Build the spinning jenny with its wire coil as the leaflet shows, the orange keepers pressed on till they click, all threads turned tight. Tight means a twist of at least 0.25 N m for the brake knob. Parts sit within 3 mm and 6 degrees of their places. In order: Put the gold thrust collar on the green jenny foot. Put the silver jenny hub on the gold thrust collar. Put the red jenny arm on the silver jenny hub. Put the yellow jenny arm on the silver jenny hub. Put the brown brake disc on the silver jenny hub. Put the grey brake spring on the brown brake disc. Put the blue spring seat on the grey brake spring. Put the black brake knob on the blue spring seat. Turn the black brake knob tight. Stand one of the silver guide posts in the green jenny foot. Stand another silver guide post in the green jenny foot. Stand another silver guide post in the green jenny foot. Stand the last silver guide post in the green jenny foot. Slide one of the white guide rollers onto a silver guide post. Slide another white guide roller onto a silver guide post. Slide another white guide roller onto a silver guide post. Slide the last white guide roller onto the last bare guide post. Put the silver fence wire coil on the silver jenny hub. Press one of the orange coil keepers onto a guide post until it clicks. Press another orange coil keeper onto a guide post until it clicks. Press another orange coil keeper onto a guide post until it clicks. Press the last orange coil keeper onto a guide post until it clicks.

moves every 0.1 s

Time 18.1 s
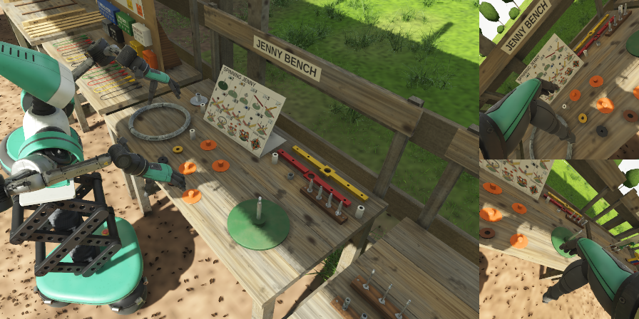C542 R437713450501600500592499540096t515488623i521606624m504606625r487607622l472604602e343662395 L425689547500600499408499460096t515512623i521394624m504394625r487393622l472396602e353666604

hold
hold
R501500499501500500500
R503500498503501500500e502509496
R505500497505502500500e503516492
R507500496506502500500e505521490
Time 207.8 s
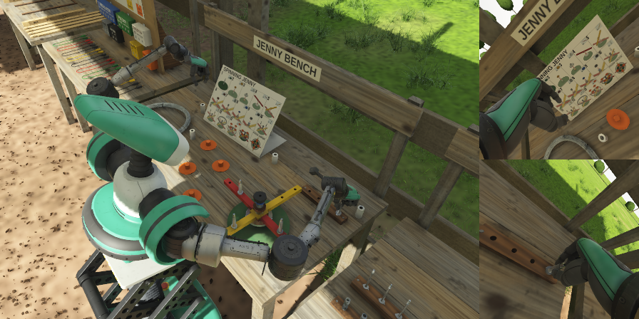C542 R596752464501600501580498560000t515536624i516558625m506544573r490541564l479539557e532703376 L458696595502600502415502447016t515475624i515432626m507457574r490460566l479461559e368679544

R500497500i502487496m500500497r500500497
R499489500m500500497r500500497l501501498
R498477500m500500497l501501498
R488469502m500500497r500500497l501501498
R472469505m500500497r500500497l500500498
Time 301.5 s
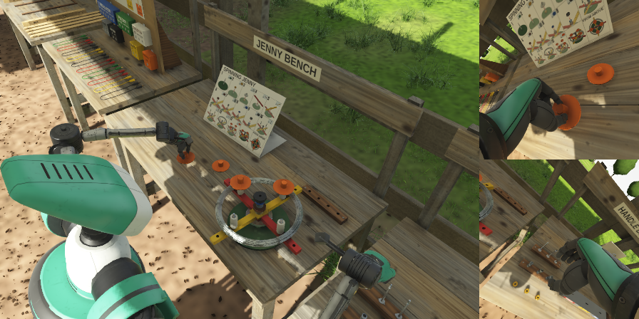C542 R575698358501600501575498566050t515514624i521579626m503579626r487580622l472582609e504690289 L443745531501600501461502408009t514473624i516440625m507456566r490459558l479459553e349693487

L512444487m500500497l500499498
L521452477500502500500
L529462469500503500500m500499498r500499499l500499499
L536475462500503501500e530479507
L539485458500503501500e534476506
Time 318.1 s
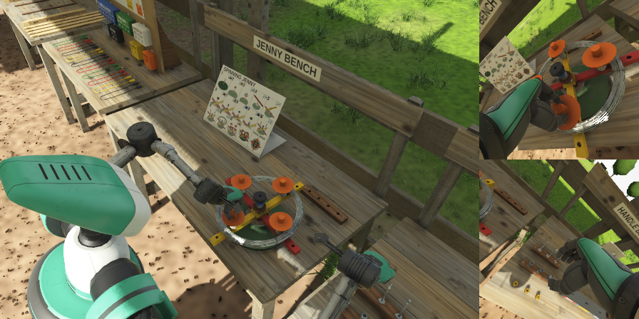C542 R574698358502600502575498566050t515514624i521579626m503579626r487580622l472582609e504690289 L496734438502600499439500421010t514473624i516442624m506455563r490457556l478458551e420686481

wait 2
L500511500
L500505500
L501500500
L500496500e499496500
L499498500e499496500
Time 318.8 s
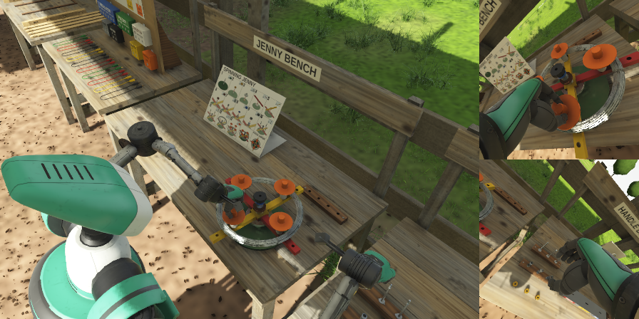C542 R575698358501600501575498566050t515514624i521579626m503579626r487580622l472582609e504690289 L496733439501600499439499421009t514472624i516441625m506455563r490457556l478458551e420685481

Lt503480494e499497500
hold
hold
L500502499
Lt501490498i502511497
L500501499t499500500i500501500
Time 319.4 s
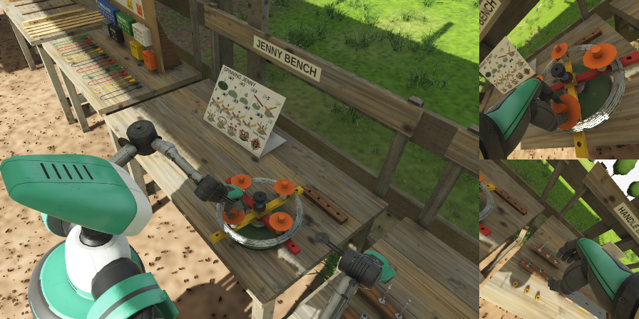C542 R575698358501600501575498566050t515514624i521579626m503579626r487580622l472582609e504689289 L496733439500600499439499421011t515473624i516440625m506455563r490457556l478458551e420684480

Lt500501500i500499500
Lt500501500i500499500
L500500500t500502500i500498500
L500499500t500503500i500498500
L499491501t500508500i499488500m500501504r500502504l500501503
L498480502t500512500i499483500
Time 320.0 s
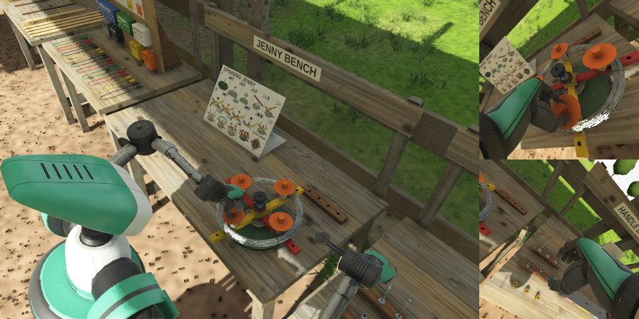C542 R575698358501600501575498566050t515514624i521579626m503579626r487580622l472582609e504689289 L496732439500600498439498421017t515478624i515435625m506456564r490457556l478459551e419684480

L493471511500501500500t500513500i499483500m500501508r500502507l501502506
L486470526500503500500t500507500i500490500m500501507
L480472538500504500500m500500506r500500504l500500503
L477475544500504500500r500500502l500500502e456495519
L477476545500504500500r500500502
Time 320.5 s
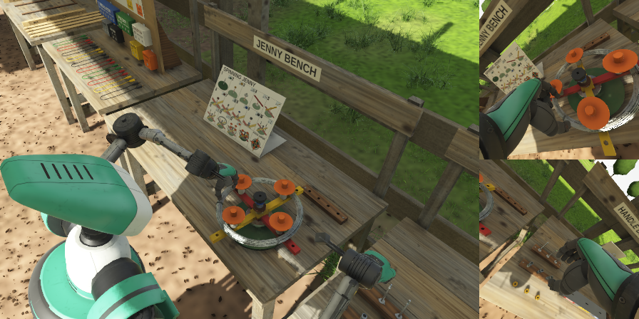C542 R575698358501600501575498566050t515514624i521579626m503579626r487580622l472582609e504689289 L489718452500600498435499424036t515489624i515418625m506457573r490459564l478460558e406681487

L477476544500504500500m500500501r500500502
L477477544500504500500l501500501
L477476544500504500500
L477476545501504500500
L477476545501503500500
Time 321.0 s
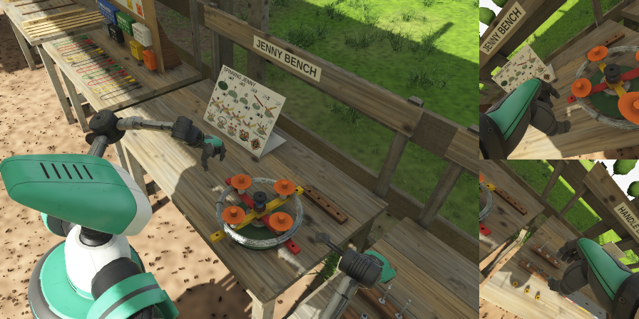C542 R575698358501600501575498566050t515514624i521579626m503579626r487580622l472582609e504689289 L478707472500600498430499428036t515489624i515418625m506457574r490459566l479461559e385682492

Re501500500 L477476544500503500500e467500501
L477476543500504500500e470499499
L479479539501504500500
L484484531
L490490520500501500500
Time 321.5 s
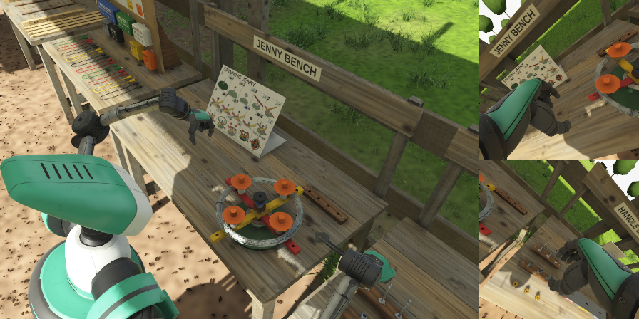C542 R575698358501600501575498566050t515514624i521579626m503579626r487580622l472582609e504689289 L467696494501600499426500433036t515489624i515418625m506457574r490459566l479461559e371682492

L495495509500501500500
hold
hold
hold
hold
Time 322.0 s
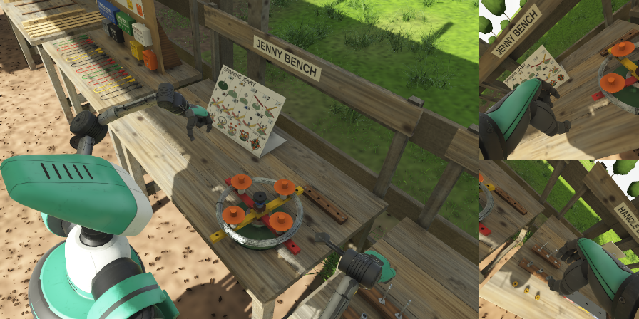C542 R575698358501600501575498566050t515514624i521579626m503579626r487580622l472582609e504689289 L466694497501600499425500434036t515489624i515418625m506457574r490459566l479461559e370682492

L500500500
hold
hold
hold
hold
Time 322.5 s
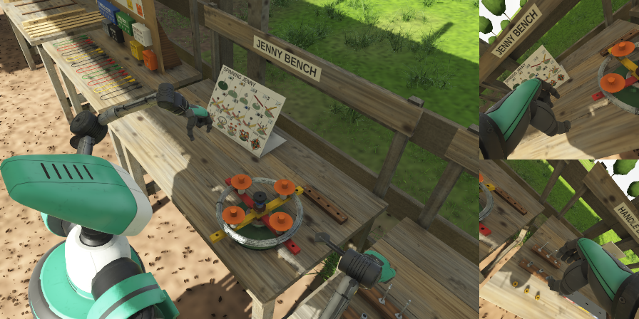C542 R575698358501600501575498566050t515514624i521579626m503579626r487580622l472582609e504689289 L466694497501600499425500434036t515489624i515418625m506457574r490459566l479461559e370682492

done
